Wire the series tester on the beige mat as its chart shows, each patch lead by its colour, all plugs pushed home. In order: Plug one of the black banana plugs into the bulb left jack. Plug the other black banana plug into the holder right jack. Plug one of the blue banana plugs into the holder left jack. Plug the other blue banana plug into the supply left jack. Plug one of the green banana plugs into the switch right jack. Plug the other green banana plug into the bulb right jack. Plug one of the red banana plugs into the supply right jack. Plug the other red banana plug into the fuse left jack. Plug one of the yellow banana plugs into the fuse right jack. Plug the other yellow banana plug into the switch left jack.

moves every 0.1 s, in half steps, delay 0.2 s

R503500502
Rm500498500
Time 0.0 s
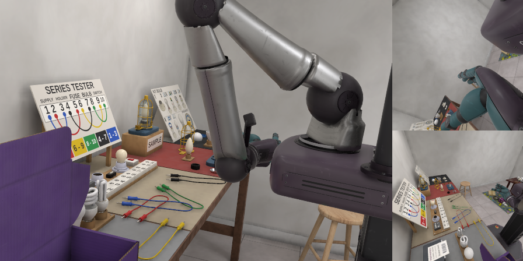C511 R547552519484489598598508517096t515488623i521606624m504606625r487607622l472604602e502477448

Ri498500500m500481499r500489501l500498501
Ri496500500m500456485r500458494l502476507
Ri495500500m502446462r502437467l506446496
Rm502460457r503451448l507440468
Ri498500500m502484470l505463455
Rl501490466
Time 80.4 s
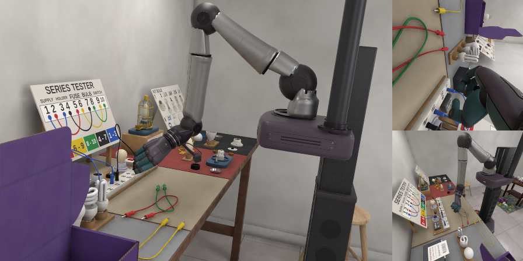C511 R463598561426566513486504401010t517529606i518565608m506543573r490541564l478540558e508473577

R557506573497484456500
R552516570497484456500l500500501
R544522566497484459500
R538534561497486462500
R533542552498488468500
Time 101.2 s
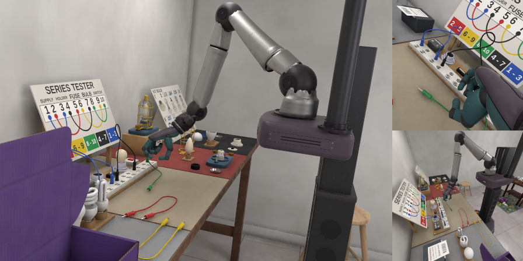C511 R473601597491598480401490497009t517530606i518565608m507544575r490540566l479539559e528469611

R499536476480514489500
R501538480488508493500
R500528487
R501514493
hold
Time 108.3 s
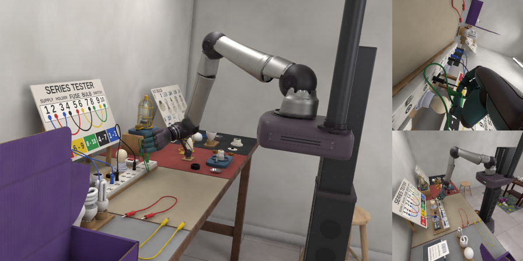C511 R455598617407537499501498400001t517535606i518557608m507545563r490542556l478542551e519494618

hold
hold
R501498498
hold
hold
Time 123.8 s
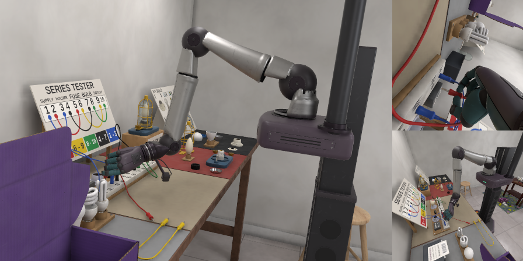C511 R435602557408536516483500402001t518535606i519557607m507545563r490543556l478542551e501494585

hold
R502500504
R502504504
R500506503
R502508501
R502508501
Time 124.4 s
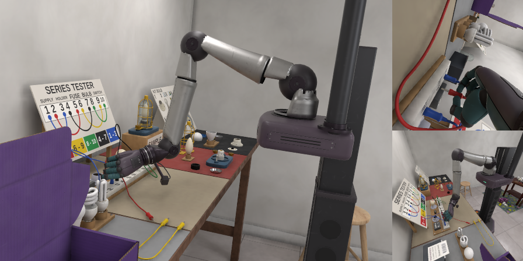C511 R435604557408536516483500401001t518535606i519557607m507545563r490543556l478542551e501496586

R502510501
hold
hold
hold
R503506502t501507497i501494497
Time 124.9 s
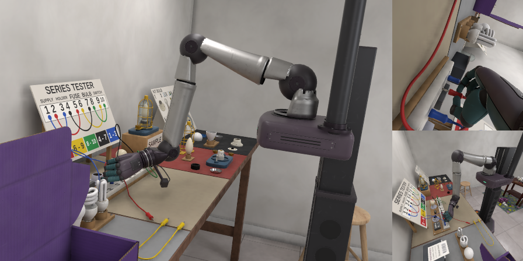C511 R435607557408536516483500401001t518535606i519557607m507545563r490543556l478542551e500498586

R503512502t501508496i501493497
R502516504
R505516504t502509496i502492496
R505518504t502510495i502490495
R503516502t502512494i502489494
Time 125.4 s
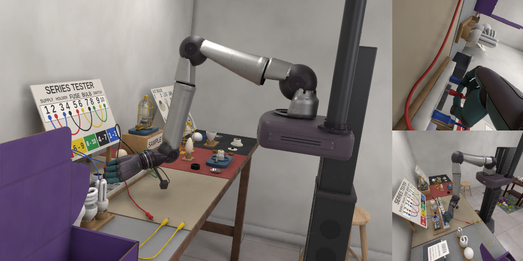C511 R435608558408536516483500401001t518535606i518557608m507545563r490543556l478542551e500500586

R505516504t502514493i502487493
R505516504t503515492i503486492
R505518504t503516491i503485490
R505518504i503484490
R506516505
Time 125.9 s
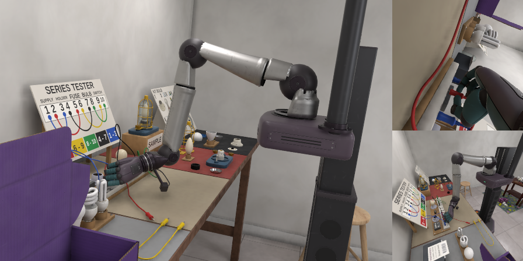C511 R435610558408535515483499401000t517536606i518557608m507545563r490543556l478542551e500502586

hold
R505510504
R504510501
R503506500
R503502500
R502498501
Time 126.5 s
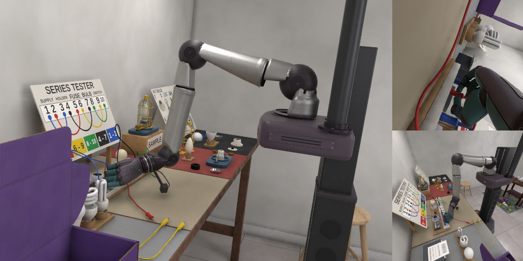C511 R435611558408535515483499401000t517536606i519557608m507545563r490543556l478542551e500503586

R500494500
hold
Rt503514493i503486491
Rt502512494i502488492
Rt502513493i503487491
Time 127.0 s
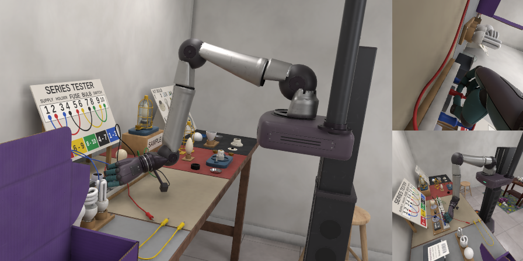C511 R435611558408536516483500401000t518536606i519557608m507545563r490543556l478542551e500502586

Rt502515492i503485490
Rt501512494i501487492
Rt501504498i501496498
Rt500499500i500501500
Rt499497501i498503499
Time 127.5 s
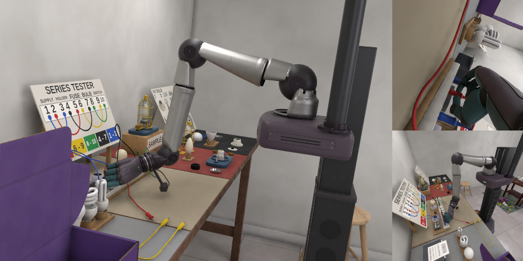C511 R434610558408536516483500401000t519536606i520557608m507545563r490543556l478542551e500502586

Rt500496500i499504500
Rt500497500
hold
Rt500498500i499504501
R503496500t500496501i499507501m500500502r500499501l500499501
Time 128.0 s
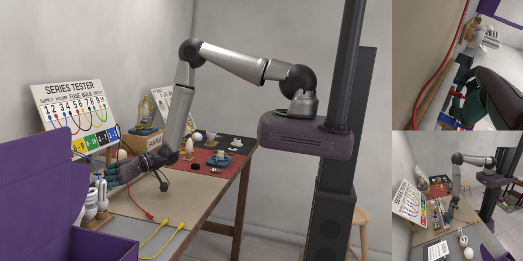C511 R435610558408536516483500401004t519533606i520558607m507545563r490543556l478542551e500502585

R518490497t499495501i498508501m500499506r500499502
R536482493498502499500t498491501i498512501r500498506l501498505
R557472487493504492500t497489501i497512500m500500506r500499504l501499503e511464512
R569464481490508484500t497489499i498506499m500500505r500497504l501499505
R566462476483512476500t499497500i499501500m500500505r500498503l501499504
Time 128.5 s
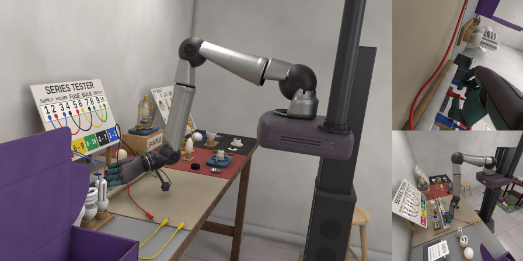C511 R437609557408536516483500401012t518528606i518567608m507544568r490542558l478541553e500500585

R557462477480516471500t500501500i500499500r500499503l501499504
R547468476478516467500l500500502
R540472478476516466500t501504500i500497500r500501502
R535476479476516466500t501504499i501496499m500500499r500501501
R531478481476518466500t501504500i501496500m499500500r500501501
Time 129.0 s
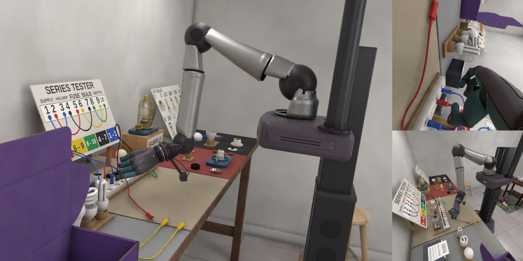C511 R450602552418554518473492404021t516521607i517572608m507544574r490539564l479539559e504488587

R528480481477518464500i500495500
R526482480476518466500t500502501m500500501r500500501
R525484482476516466500t500502500i500498500
R525486482476516466500
R524488483476516466500t500503498i501495498m500500499r500500499
